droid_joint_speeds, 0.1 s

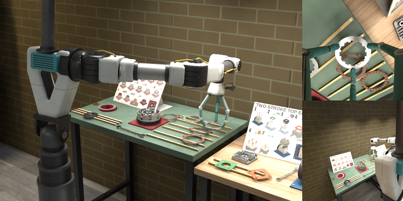R joints 92 74 -92 74 -89 85 -11, 538 -531 46, -3 1 -100, -98 -20 3, 82, tips 0 -45 199, 42 24 199, -42 26 199. Torso joints 260. Camera -1306 -1213 827, 83 46 -32, 48 -88 -1

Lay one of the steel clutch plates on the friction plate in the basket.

[0.07, 0.29, 0.08, 0.57, -0.17, -0.21, 0.29, 0.61, 0.000, 0.000, 0.000, 0.000, 0.000, 0.000, 0.000, 0.000, 0.000, 0.000]
